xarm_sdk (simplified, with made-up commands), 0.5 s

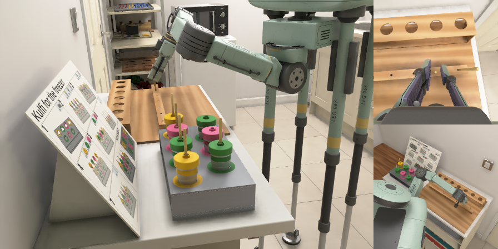R 433 -466 964, 40 -30 -87, -61 -79 -1, 22. Base. Camera 1230 656 1296, -60 -71 -37, -75 66 -4
arm.set_servo_cartesian([433.3, -465.9, 964.3, -179.4, -29.8, -38.0])
arm.set_gripper_position(156)
base.move(0.0, 0.0, 0.0)

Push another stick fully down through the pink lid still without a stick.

arm.set_servo_cartesian([433.3, -465.8, 964.3, -179.4, -29.8, -38.0])
arm.set_gripper_position(0)
base.move(0.0, -0.1, 0.0)
